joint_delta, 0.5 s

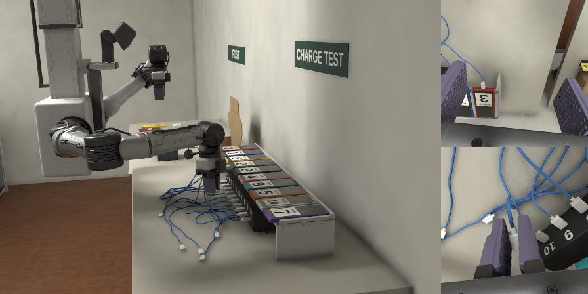R joints 101 66 -99 97 94 -90 67, 516 -424 130, 1 0 -100, 59 81 0, 12. L joints 122 51 -79 124 128 -106 81, 330 207 348, 0 0 -100, 0 100 0, 94. Torso joints 257. Base. Camera 473 -1931 613, 5 97 -23, 100 -6 -3

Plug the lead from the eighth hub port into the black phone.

R489444525563508494408488 L500500500500499500500500 B500500500
